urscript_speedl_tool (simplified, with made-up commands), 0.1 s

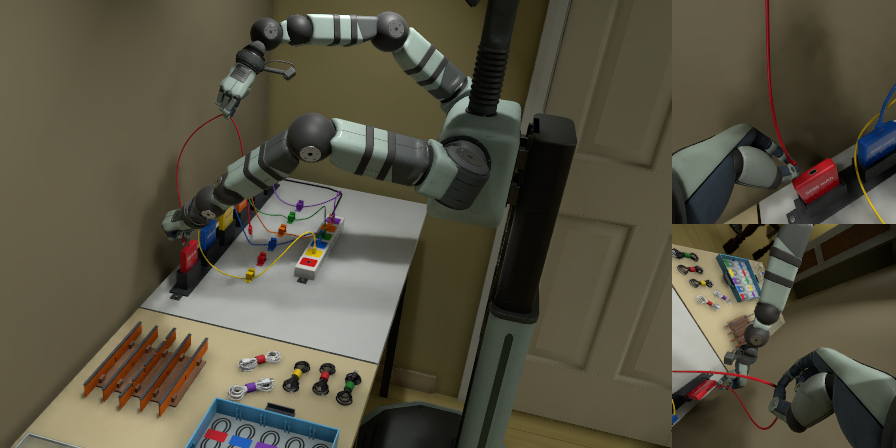R -189 523 1460, -32 94 9, -25 0 -97, 0, tips 15 33 90, 16 44 91, 6 38 52, -8 36 47. L -278 805 1412, 7 90 43, 98 2 -20, 0, tips 13 -34 105, 13 -48 106, 6 -38 54, -8 -35 49. Base. Camera 945, 4 46 89, 100 -10 0

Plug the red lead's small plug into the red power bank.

right: speedl(in_tool([0.002, -0.004, -0.008, 0.00, 0.00, 0.00]), a=5)
right: rq_move(255)
right: set_thumb([0.000, 0.000, 0.000])
right: set_index([0.000, 0.000, 0.000])
right: set_middle([0.000, 0.000, 0.000])
right: set_ring([0.000, 0.000, 0.000])
left: speedl(in_tool([0.000, 0.000, 0.000, 0.00, 0.00, 0.00]), a=5)
left: rq_move(255)
left: set_thumb([0.000, 0.000, 0.000])
left: set_index([0.000, 0.000, 0.000])
left: set_middle([0.000, 0.000, 0.000])
left: set_ring([0.000, 0.000, 0.000])
set_base([0.000, 0.000, 0.00])
